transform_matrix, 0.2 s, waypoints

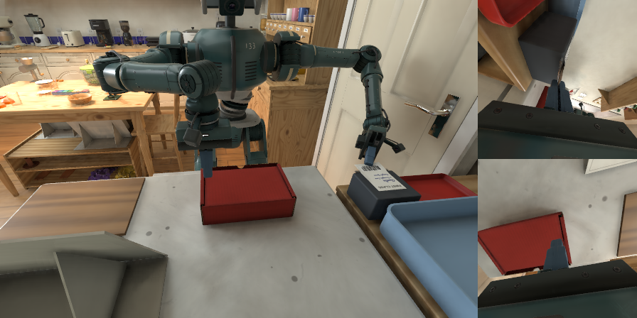R 549 -102 137, 0 0 -100, 3 -100 0, 0. L 481 365 80, 80 -56 -20, 18 -10 98, 2. Base. Camera 981 -83 448, -83 10 -54, 12 99 1
right matrix: 1.000 0.029 0.001 0.549 0.029 -1.000 0.001 -0.102 0.001 -0.001 -1.000 0.137; gripper: 0.000
left matrix: 0.573 0.178 0.800 0.481 0.819 -0.101 -0.565 0.365 -0.019 0.979 -0.204 0.080; gripper: 0.002
base: 0.000 0.000 0.000

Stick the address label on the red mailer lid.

right matrix: 1.000 0.029 0.000 0.549 0.029 -1.000 0.010 -0.102 0.001 -0.010 -1.000 0.137
left matrix: 0.579 0.182 0.795 0.481 0.815 -0.109 -0.569 0.365 -0.017 0.977 -0.212 0.082; gripper: 0.000
base: -0.001 0.000 0.000
